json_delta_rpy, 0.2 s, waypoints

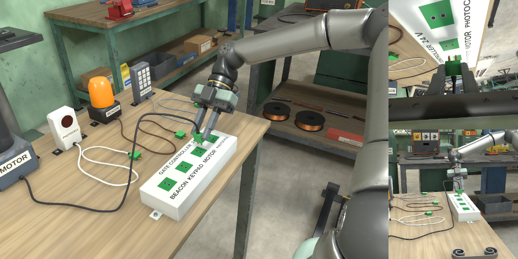R 441 -199 105, 1 71 -70, -99 9 9, 25. Base. Camera 120 324 535, 45 -69 -56, -84 -54 -2

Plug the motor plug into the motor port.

{"arm": {"position": {"x": 0.1, "y": -0.5, "z": -10.6}, "rotation": {"roll": 3.5, "pitch": -3.8, "yaw": 3.9}, "grip": 0.00}}
